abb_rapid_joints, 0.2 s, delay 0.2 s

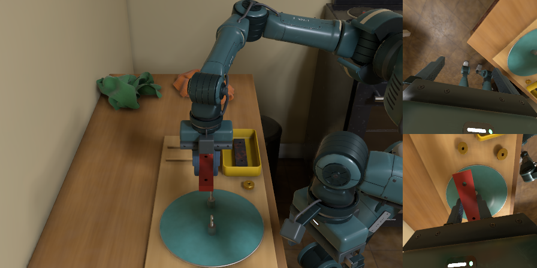R joints 103 34 -107 84 -79 82 -17, 530 -186 130, 0 0 -100, -89 45 0, 31. L joints 99 36 -88 86 -83 97 -129, 514 174 193, 0 0 -100, 0 -100 0, 110. Torso joints 348. Base. Camera 874 495 752, -36 -74 -57, -90 44 -1
T_ROB_R: MoveAbsJ [102.9,34.4,-106.9,83.5,-78.5,81.9,-16.6], vmax, fine, tool0;
T_ROB_R: g_MoveTo 30.9;
T_ROB_L: MoveAbsJ [98.6,35.5,-88.5,86.0,-83.5,96.9,-129.0], vmax, fine, tool0;
T_ROB_L: g_MoveTo 110.0;
Set_torso [347.7];
Set_base [0.0,0.0,0.0];

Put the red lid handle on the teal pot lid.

T_ROB_R: MoveAbsJ [100.4,25.0,-107.7,77.1,-77.9,79.2,-13.9], vmax, fine, tool0;
T_ROB_R: g_MoveTo 23.0;
T_ROB_L: MoveAbsJ [98.6,35.5,-88.5,86.1,-83.4,97.0,-128.9], vmax, fine, tool0;
Set_base [-0.2,-0.2,0.0];
